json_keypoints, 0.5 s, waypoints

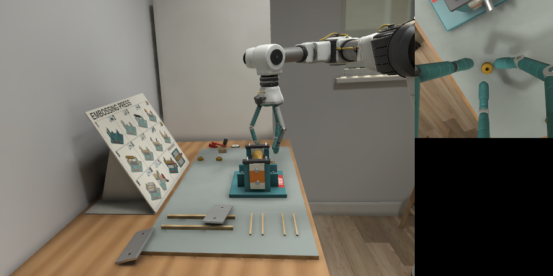R 345 -388 71, 0 0 -100, 42 -91 0, 34, tips 0 -23 200, 20 12 199, -20 12 199. Base. Camera 556 721 379, -1 -97 -23, -100 2 -6
{"arm": {"points": [345.4, -388.1, 191.4, 334.0, -363.2, 71.5, 356.6, -412.4, 71.3], "thumb": [0.0, -23.3, 199.5], "index": [20.4, 11.9, 199.2], "middle": [-20.3, 11.6, 199.3]}, "base": [0.0, 0.0, 0.000]}

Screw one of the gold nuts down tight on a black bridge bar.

{"arm": {"points": [339.7, -404.7, 170.3, 327.1, -380.2, 50.4, 352.1, -428.6, 50.2], "thumb": [0.0, -23.6, 199.6], "index": [20.6, 12.1, 199.2], "middle": [-20.2, 11.9, 199.4]}, "base": [-0.1, -0.1, 0.000]}
